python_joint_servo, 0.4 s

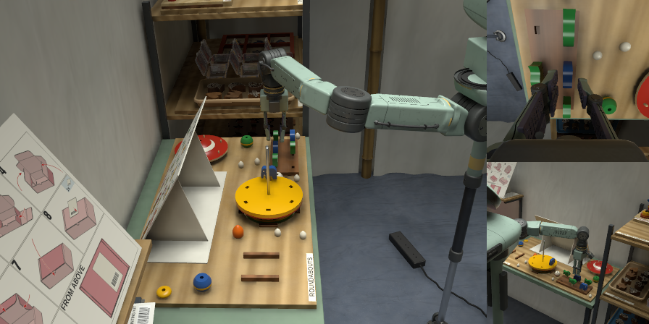R joints -12 102 90 87 78 90 24, 704 -301 106, 0 0 -100, 99 -17 0, 30. Torso joints 608. Base. Camera 935 1151 916, -7 -85 -53, -99 12 -6
arm.servo_j([-0.209, 1.785, 1.577, 1.520, 1.361, 1.575, 0.426])
arm.gripper.move(0.030)
torso.move(0.608)
base.move(0.000, 0.000, 0.000)

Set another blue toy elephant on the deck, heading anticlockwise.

arm.servo_j([-0.207, 1.778, 1.581, 1.521, 1.367, 1.568, 0.439])
